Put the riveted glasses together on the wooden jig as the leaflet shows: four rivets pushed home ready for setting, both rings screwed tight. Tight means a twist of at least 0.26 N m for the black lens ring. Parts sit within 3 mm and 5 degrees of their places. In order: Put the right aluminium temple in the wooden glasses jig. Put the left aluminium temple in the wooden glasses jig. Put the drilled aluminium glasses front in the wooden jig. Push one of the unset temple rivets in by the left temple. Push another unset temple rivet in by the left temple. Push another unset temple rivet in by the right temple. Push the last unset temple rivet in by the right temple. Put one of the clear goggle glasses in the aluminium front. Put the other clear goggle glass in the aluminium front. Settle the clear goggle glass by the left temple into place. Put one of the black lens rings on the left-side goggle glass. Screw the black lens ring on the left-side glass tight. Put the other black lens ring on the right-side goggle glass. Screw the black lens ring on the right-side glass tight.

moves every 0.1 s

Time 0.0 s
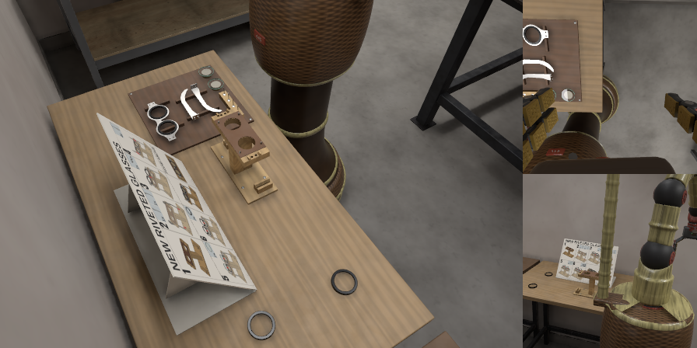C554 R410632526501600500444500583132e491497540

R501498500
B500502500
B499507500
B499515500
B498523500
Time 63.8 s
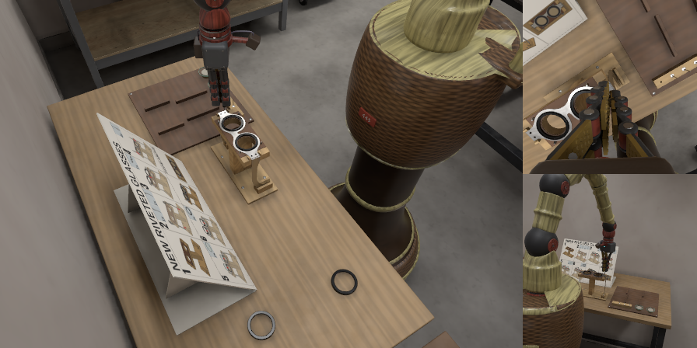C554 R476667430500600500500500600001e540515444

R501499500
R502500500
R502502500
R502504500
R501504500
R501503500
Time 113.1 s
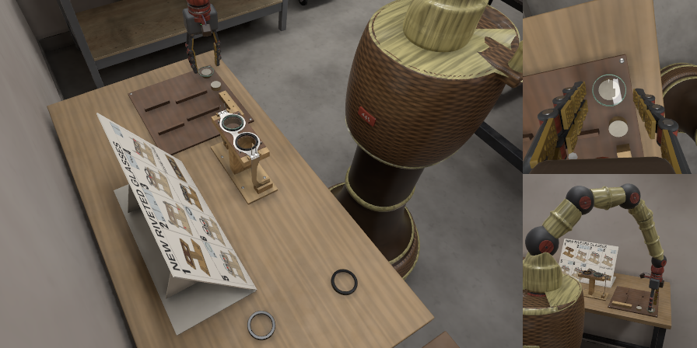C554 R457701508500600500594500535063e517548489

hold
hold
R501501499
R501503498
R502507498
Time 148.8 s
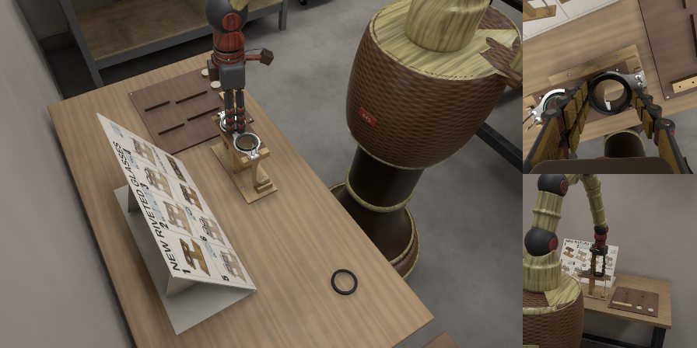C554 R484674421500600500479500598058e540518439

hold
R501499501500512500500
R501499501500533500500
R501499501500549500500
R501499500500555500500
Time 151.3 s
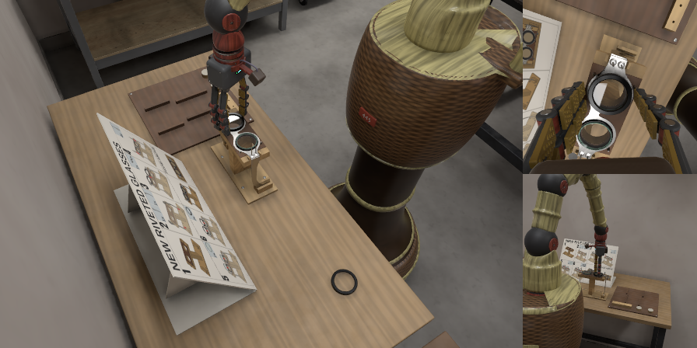C554 R483674421500600500554500584065e540518439

R502499501501445500500
R501499501501445501500
R501499500500456500485
R502499500500477500500
hold
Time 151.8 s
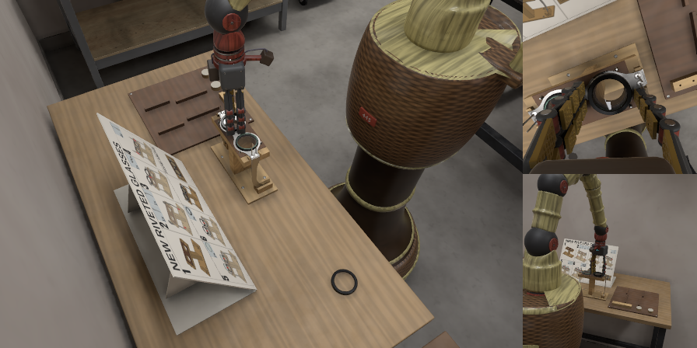C554 R484674421500600500479500598065e540518439

hold
R501498501
hold
hold
hold
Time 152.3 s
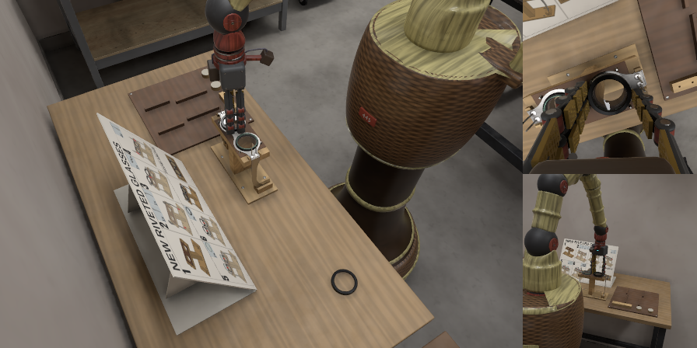C554 R484674421500600500479500598058e541518439

hold
hold
R501498500500512500500
R501498500499532500500
R501498500499549500500
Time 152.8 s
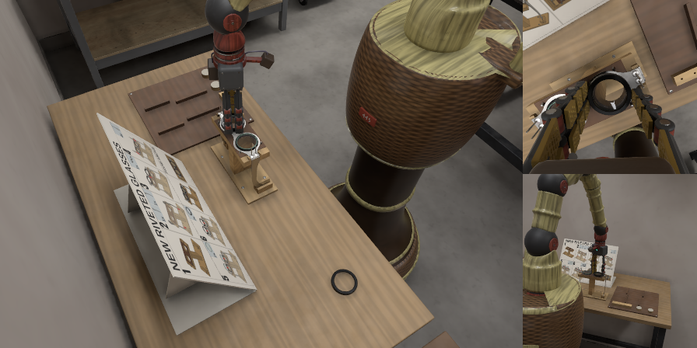C554 R484674421500600500498500600058e541518439

R501498501499555500500
R501499500499556499500
R501499500499556500500
R501499500500556500500
R502499501500555500500
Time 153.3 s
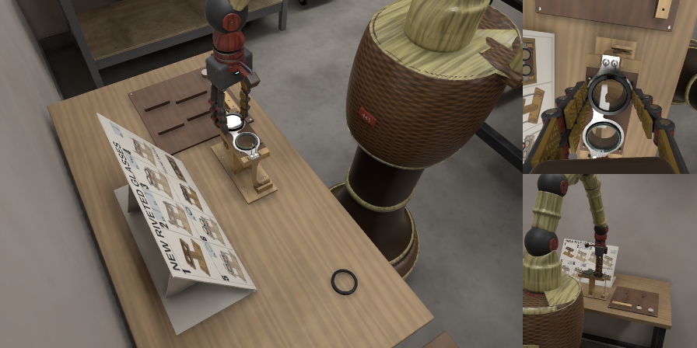C554 R483674421500600500582500557058e541518439

R501499501499555500500
R502499501499556500500
R502499501499544500500
R502499501500523500500
R502499501500508500500
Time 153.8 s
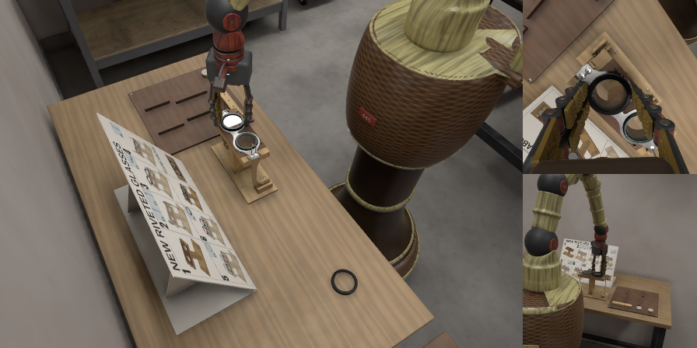C554 R483674421500600500599500484058e541518439

hold
hold
R502499501500501500510
R502499501500501500508
hold
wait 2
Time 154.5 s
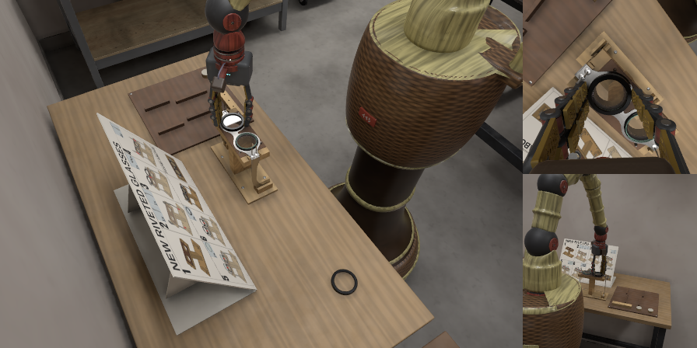C554 R483674421499600500598500482062e541518439

hold
hold
hold
R501496501
R501492501
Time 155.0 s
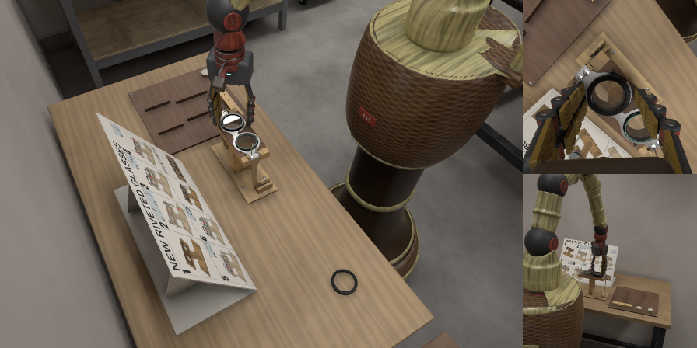C554 R484673421500600500598500481066e541518439

R502487498500498500500
R504482495500496500500
R511481486500489500510
R519484474500479500500
R530491461501468499500
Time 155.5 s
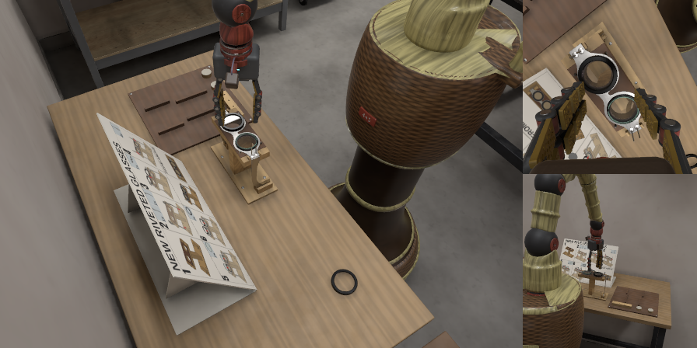C554 R489666414500600500600500503066e547513437

R536496451501460500500
R540499447500456500500
R541499446500455500500
R540498446499455499500
R540498446499454499500
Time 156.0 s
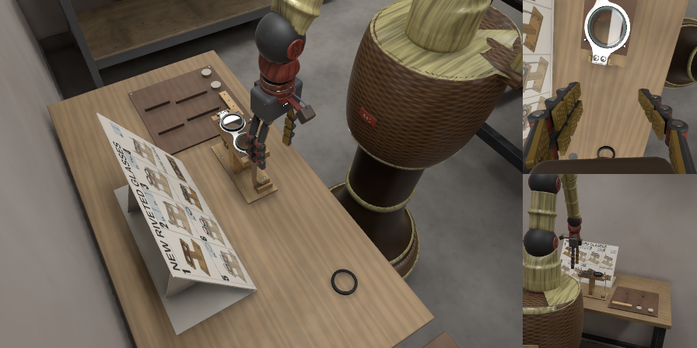C554 R509666386499600501569500572076e557511424

R540500447499454499500
R539502448499455499500
R537507450499455499500
R535513452499455500500
R533522456499455500500
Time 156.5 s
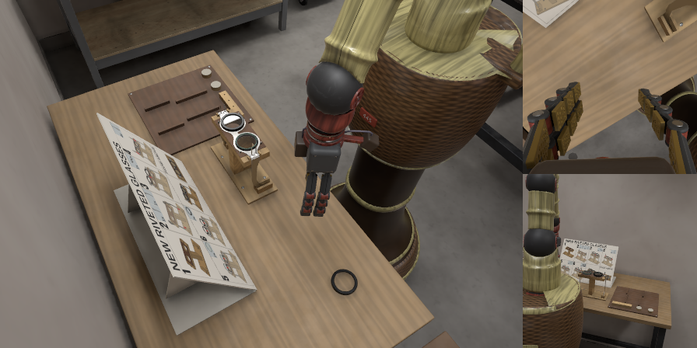C554 R528670361499600501496499600076e566514410

R531531459499455499500
R528539462499455499500
R526545464499454500500
R525547467499456500500
R524546471499459500500
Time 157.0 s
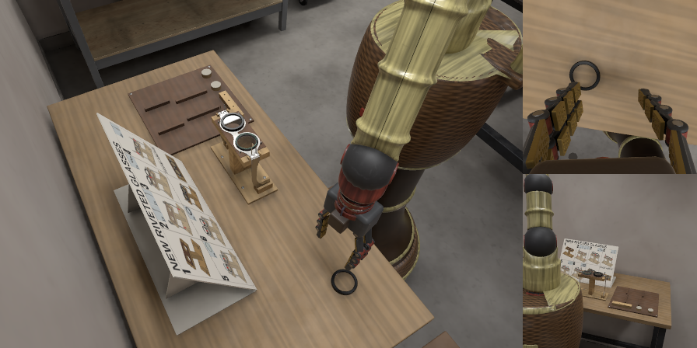C554 R542691342500600501426499567076e568530390

R520540475499464500500
R516532480498471500500
R511522485498479500500
R508514491499486500500
R504507496499492500500
